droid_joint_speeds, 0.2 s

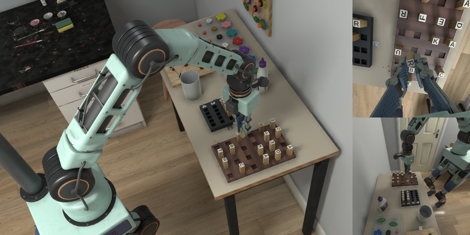R joints 9 41 11 98 -11 43 -3, 545 -5 113, -1 0 -100, 18 -98 0, 13. Torso joints 316. Base. Camera 94 -621 1126, 23 60 -76, 83 -54 -17

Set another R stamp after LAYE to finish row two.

[-0.08, 0.24, 0.48, -0.36, -0.46, 0.24, -1.34, 0.95, 0.000, 0.000, 0.000, 0.00]
